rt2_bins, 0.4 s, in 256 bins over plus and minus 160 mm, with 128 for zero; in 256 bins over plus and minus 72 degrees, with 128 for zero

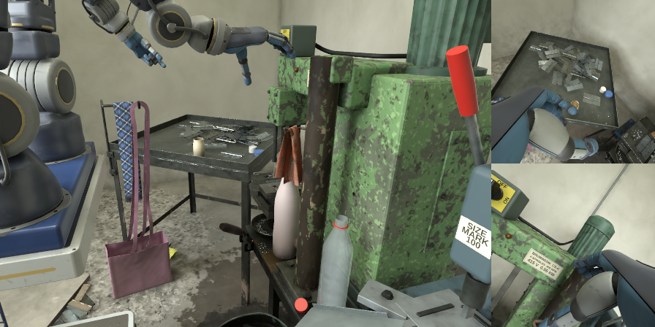R 664 -10 1013, 60 23 -76, 80 -17 58, 81, tips 13 -10 103, 18 89 104, 3 90 105, -11 90 102. L 478 459 997, 66 -46 -60, -20 -87 45, 29, tips 13 -11 104, 13 -68 105, 5 -36 63, -8 -34 56. Camera 411 -675 1066, 28 89 -35, 96 -29 1

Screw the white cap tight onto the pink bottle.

0 130 145 115 104 130 138 0 128 128 128 128 128 128 128 128 128 128 128 128 156 137 118 132 152 131 162 128 128 128 128 128 128 128 128 128 128 128 128
